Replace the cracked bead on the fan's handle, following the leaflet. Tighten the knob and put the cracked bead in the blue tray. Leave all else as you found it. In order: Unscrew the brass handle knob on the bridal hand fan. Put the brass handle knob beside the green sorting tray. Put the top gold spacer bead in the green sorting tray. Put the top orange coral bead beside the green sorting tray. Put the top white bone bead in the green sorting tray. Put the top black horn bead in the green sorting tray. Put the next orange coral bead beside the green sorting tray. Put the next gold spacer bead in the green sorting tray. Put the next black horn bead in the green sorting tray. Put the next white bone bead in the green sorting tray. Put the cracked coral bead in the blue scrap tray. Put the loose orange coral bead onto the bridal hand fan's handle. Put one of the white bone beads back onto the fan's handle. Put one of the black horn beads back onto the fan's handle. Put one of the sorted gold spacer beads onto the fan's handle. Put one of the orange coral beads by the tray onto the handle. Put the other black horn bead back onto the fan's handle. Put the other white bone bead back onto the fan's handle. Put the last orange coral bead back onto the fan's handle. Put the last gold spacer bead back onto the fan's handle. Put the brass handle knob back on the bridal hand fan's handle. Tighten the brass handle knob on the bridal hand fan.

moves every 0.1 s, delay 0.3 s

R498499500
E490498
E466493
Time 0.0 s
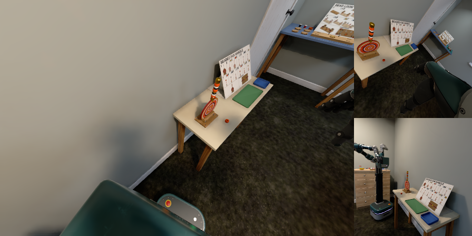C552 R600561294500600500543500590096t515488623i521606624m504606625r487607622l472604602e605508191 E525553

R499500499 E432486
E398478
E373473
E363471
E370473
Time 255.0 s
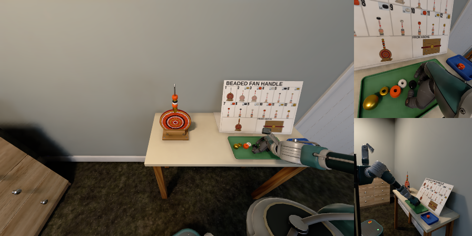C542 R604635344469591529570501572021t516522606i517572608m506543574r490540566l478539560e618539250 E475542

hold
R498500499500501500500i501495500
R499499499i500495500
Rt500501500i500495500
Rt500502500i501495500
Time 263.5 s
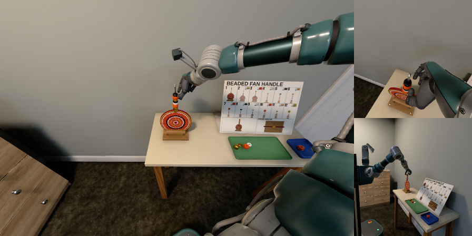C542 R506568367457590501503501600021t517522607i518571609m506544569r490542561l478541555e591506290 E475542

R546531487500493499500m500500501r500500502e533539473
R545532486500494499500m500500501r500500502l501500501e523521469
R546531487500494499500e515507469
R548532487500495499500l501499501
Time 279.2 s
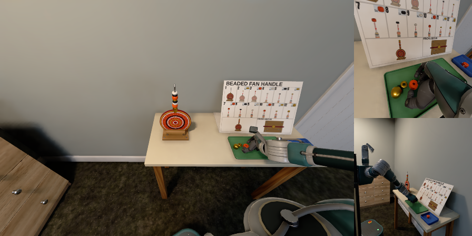C542 R591634343470591529570501572024t517520606i517574607m506544574r490540566l478539559e617537256 E475542

hold
hold
R499500499500501500500t500505500i500496501
hold
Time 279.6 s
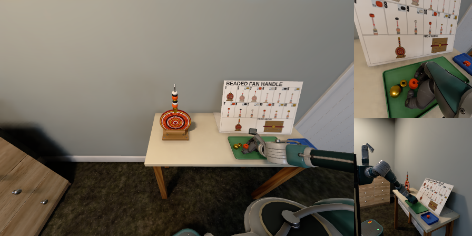C542 R591635344470591529570500572024t517520606i517574607m506544574r490540566l478539559e617538256 E475542

Ri501495500
Rt501502500i501495500
Ri501495500
Rt500502500i500495500
Rt500503500i500495500
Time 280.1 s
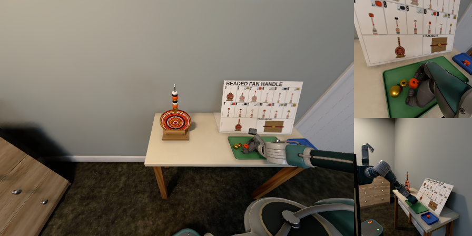C542 R591636343470591529570500571016t517525607i517568608m506544574r490540566l478539559e617538256 E475542

Rt500499499i500499499
Rt500501499i501497498m500500499r500500499l501500499
R500498500t500504498i501496497m500500497r500500497l501500497
R500493500
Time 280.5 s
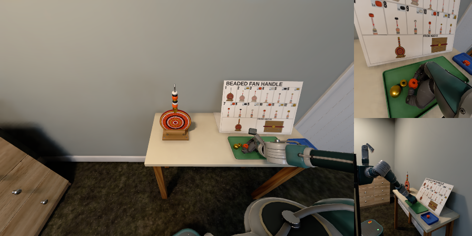C542 R591635343470591529570500571014t517526607i517565608m506544574r490540566l478539559e617538257 E475542

R498487500t500504499i500495499m500500497r500500497
R494478501m500500497r500500497l501501498
R488469503501498500500m500500497l501501498
R478464505501494500500m500500497r500500497l500501498
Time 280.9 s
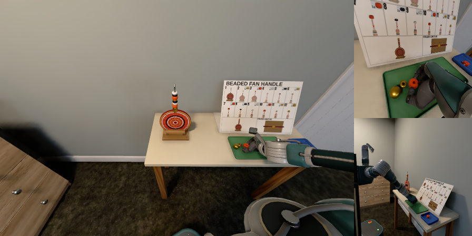C542 R591633344470591529570501571012t517527606i518565607m506544571r490540563l479539557e617537256 E475542

R468463508500491500500
R462463510500489500500m500500497r500501497l500500498
R460462511500489500500
R460461510500489500500m500500497r500501498l500501498
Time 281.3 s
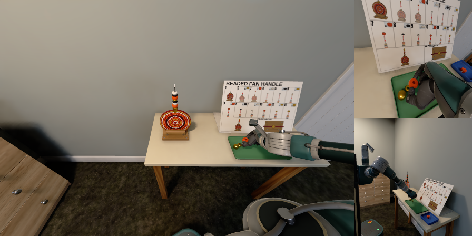C542 R583620346468591527565500576012t517528606i517565608m506544567r490540560l479540554e616530254 E475542

R460461510500489501500
R461461510501489501500
R461461510501489500500m500501498r500501499l500501499
R460462510500489500500
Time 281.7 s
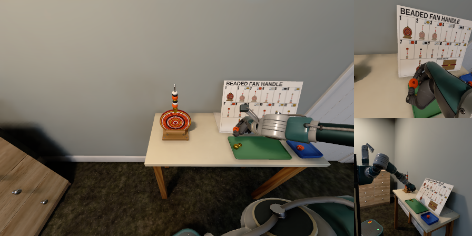C542 R567604350464591522553501585012t517528606i517565608m506544564r490541557l478541552e613524257 E475542

R460462510500489500500
R461461511500489501500r500501499
R461461511501489501500
R460461511501489500500
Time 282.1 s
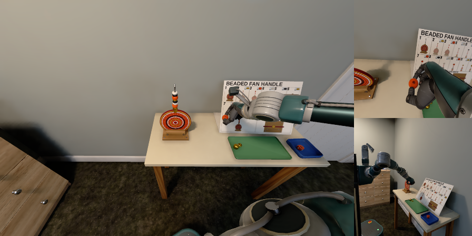C542 R551589354461591516539501592012t517528606i517565608m506545562r490542556l478542551e612522262 E475542

R460461510501489500500e497522534
R462462510500490500500e493512533
R464463509500490501500e486492527
R463464509500489501500
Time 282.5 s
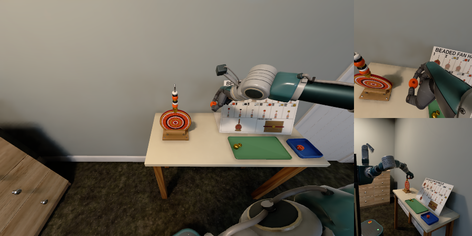C542 R535573358459591510524500597012t517528606i517565608m506545562r490543556l478542551e611529274 E475542

R461464510501488501500
R460470510501490500500
R458477510501493501500
R458488509
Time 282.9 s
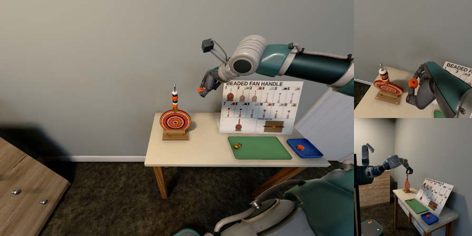C542 R520559361458591502509501600012t517528606i517565608m506545562r490543556l478542551e603520283 E475542

R460497509501499501500
R468502507
R478503504
R490501501
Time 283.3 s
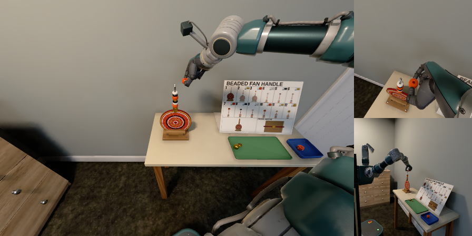C542 R504553366458591500502501600012t517528606i517565608m506545562r490543556l478542551e590506290 E475542

hold
hold
hold
hold
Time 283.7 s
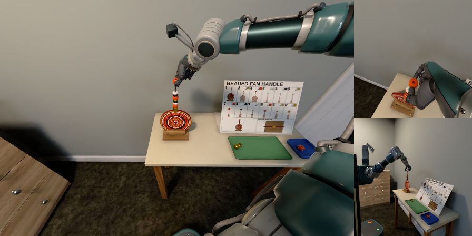C542 R498554367458591501502500600012t517528606i517565608m506545562r490543556l478542551e585503293 E475542

hold
R499500498
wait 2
R500499498
R498499498
R496499498
R496501499
R498503499
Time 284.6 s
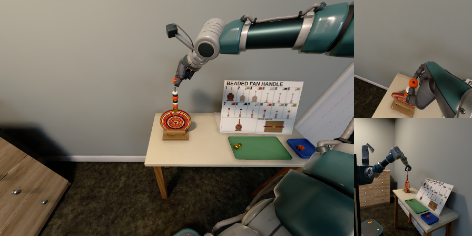C542 R498554367457590501503500600012t517528606i517565608m506545562r490543556l478542551e585503293 E475542

R500504499
R500505498
R499505498
R499505498
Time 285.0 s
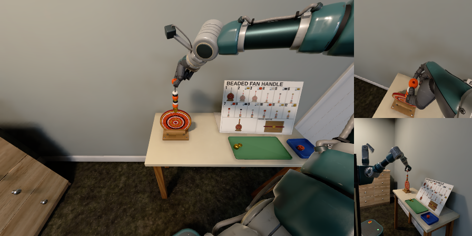C542 R497555367457590501503500600012t517528606i517565608m506545562r490543556l478542551e584503293 E475542

hold
hold
hold
R500504499
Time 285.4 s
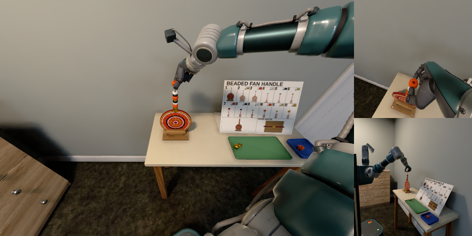C542 R497557367457591501502500600012t517528606i517565608m506545562r490543556l478542551e584503293 E475542

R500508499
R499513498
R499513498i501494497
R499512498
R500508498
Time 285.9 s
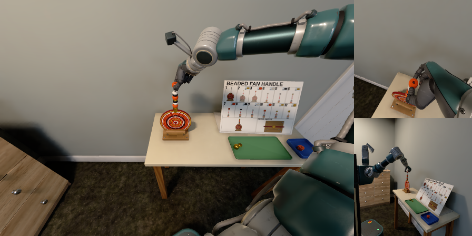C542 R497560367458591501503500600012t517528606i517565608m506545562r490543556l478542551e584504294 E475542

R499504498
R499501499
hold
hold
